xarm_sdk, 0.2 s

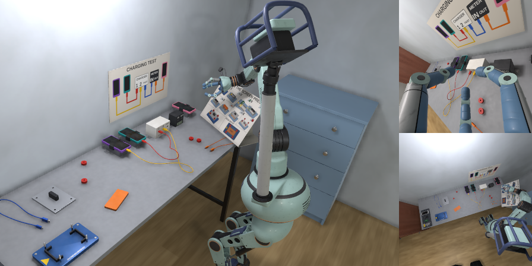R 487 -211 289, 69 65 -32, 0 -44 -90, 44, tips 0 -30 147, 26 15 147, -26 15 147. Base. Camera -422 1357 1072, 43 -74 -51, -82 -56 11
arm.set_servo_cartesian([487.0, -210.8, 289.3, -109.7, -17.6, -40.8])
arm.set_gripper_position(261)
arm.move_thumb(0.0, -30.2, 146.6)
arm.move_index(25.7, 14.8, 146.8)
arm.move_middle(-25.7, 15.0, 146.6)
base.move(0.0, 0.0, 0.0)

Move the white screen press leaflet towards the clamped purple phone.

arm.set_servo_cartesian([457.3, -251.9, 323.5, -116.2, -24.2, -43.3])
arm.set_gripper_position(263)
arm.move_thumb(0.0, -30.2, 146.5)
arm.move_index(26.3, 15.0, 146.7)
arm.move_middle(-25.5, 15.2, 146.5)
base.move(0.2, 0.0, 0.0)
